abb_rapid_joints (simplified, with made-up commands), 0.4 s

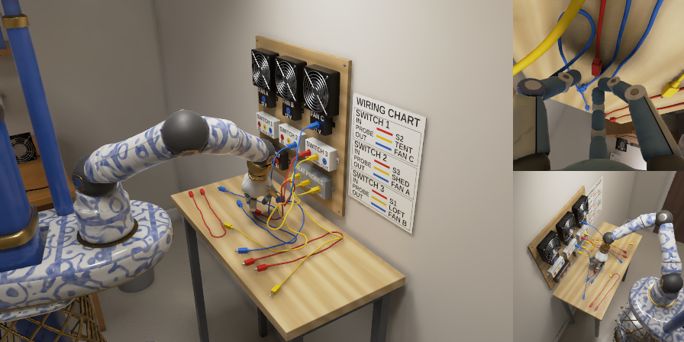R joints 51 60 65 111 -39 41 -154, 493 91 44, 1 46 -89, -100 -5 -3, 18, tips 0 -34 146, 8 3 147, -7 4 147. Torso joints 507. Base. Camera 179 -1123 771, 23 87 -44, 96 -28 -4
MoveAbsJ [50.6,59.7,65.2,111.4,-39.2,41.1,-154.2], v10, fine, tool0;
g_MoveTo 17.8;
Set_thumb [0.0,-34.2,146.2];
Set_index [7.5,3.3,146.9];
Set_middle [-7.3,3.9,147.2];
Set_torso [507.5];
Set_base [0.0,0.0,0.0];

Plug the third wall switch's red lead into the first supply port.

MoveAbsJ [50.8,60.2,65.6,110.6,-39.2,42.3,-155.5], v10, fine, tool0;
g_MoveTo 17.3;
Set_thumb [0.0,-34.7,145.9];
Set_index [7.2,3.7,146.9];
Set_middle [-6.5,3.8,146.9];
Set_base [0.2,0.0,0.0];
